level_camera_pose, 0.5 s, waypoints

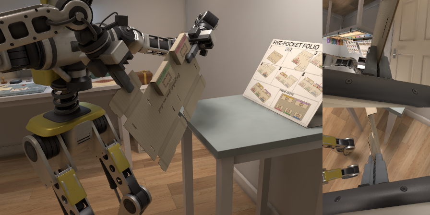R -93 156 624, 37 84 40, 81 -9 -58, 1. L 80 134 868, -45 53 -72, 81 -9 -58, 1. Camera 1191, -2 33 95, 100 6 0
R477539406537584540581491442001 L520533467455553428581491442001

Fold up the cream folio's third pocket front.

R472541411533585542583496444000 L520534467455553428564463433000
